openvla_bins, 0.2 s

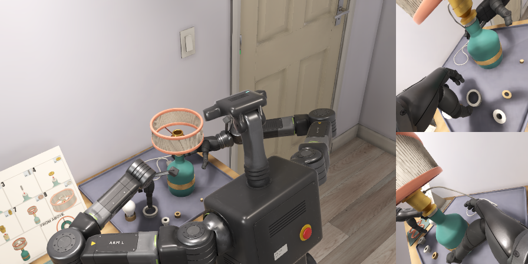R -37 105 1670, -53 74 -42, -82 -32 48, 96, tips 15 -22 118, 21 116 118, 4 116 119, -13 117 116, -28 112 97. L -167 220 1558, 4 81 58, 18 57 -80, 63, tips 15 -8 124, 23 -85 125, 6 -86 125, -10 -40 66, -21 -39 60. Base. Camera 1910, -3 -81 -58

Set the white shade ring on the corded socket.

128 128 128 128 128 128 255 128 128 128 128 128 128 128 128 128 128 128 128 128 128 128 127 142 137 128 128 128 168 128 128 128 128 128 128 128 128 128 128 128 128 128 128 128 128 128 128
